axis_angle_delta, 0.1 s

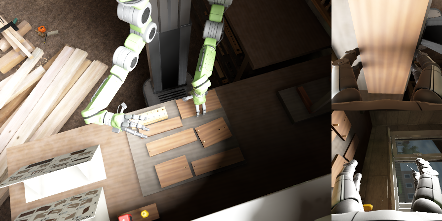R 517 -294 1121, 53 85 0, 0 0 100, 126, tips 18 -75 146, 18 74 147, -18 74 147, -18 -74 147. L 369 27 847, 0 0 -100, -100 -1 0, 115, tips 18 66 147, 18 -65 147, -18 -65 146, -18 66 147. Base. Camera 901 -286 2208, -37 9 -92, 29 96 -2

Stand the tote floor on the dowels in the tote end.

right position: 0.0 0.0 0.0; thumb: 0.0 -0.1 0.0; index: 0.0 0.0 0.0; middle: 0.0 0.0 0.0; ring: 0.0 0.1 0.0
left position: 0.0 0.0 0.0; gripper: 9.8; thumb: 0.0 -4.7 -0.1; index: 0.0 6.7 -0.9; middle: 0.0 6.8 -1.0; ring: 0.0 -6.9 -1.0
base: 0.0 0.0 0.0
